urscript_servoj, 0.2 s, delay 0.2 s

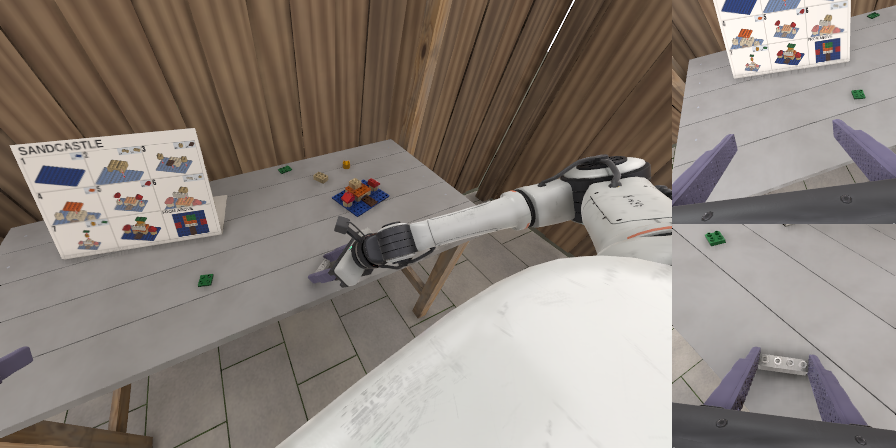R joints 55 68 -92 122 -154 38 54, 463 -216 22, 57 30 -76, 46 -89 0, 62. L joints 1 34 20 129 -127 83 -7, 486 325 190, 72 -26 -64, -34 -94 0, 128. Torso joints 309. Base. Camera 137 -45 560, 58 -39 -72, -55 -83 0
servoj([0.9668, 1.1904, -1.6032, 2.1253, -2.6884, 0.6699, 0.9363]) # right
rq_move(131) # right
servoj([0.0165, 0.5935, 0.3488, 2.2531, -2.2199, 1.4554, -0.1247]) # left
rq_move(0) # left
set_torso([0.309])
set_base([0.000, 0.000, 0.0000])

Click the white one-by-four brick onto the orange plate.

servoj([1.0257, 1.2286, -1.5811, 2.1888, -2.5877, 0.7173, 0.8823]) # right
rq_move(151) # right
